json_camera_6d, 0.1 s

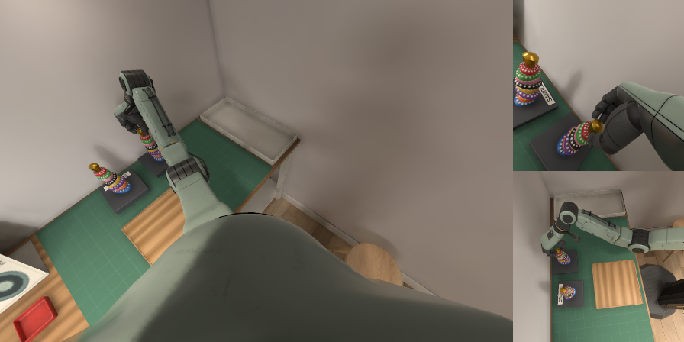R -494 -172 778, 1 53 85, -94 -29 19, 30, tips 19 31 148, 31 80 150, 8 81 149, -13 49 76. Base. Camera 780, 0 -54 -84
{"arm": {"position": [-0.494, -0.172, 0.778], "rotation": [-0.344, 0.800, -0.492, -0.939, -0.289, 0.187], "gripper": 0.030, "thumb": [0.019, 0.031, 0.148], "index": [0.031, 0.080, 0.150], "middle": [0.008, 0.081, 0.149], "ring": [-0.013, 0.049, 0.076]}, "base": [0.000, 0.000, 0.000]}

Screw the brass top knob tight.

{"arm": {"position": [-0.494, -0.172, 0.779], "rotation": [-0.063, 0.844, -0.533, -0.998, -0.055, 0.031], "gripper": 0.030, "thumb": [0.019, 0.031, 0.148], "index": [0.031, 0.080, 0.150], "middle": [0.008, 0.080, 0.149], "ring": [-0.013, 0.048, 0.077]}, "base": [0.000, 0.000, 0.000]}
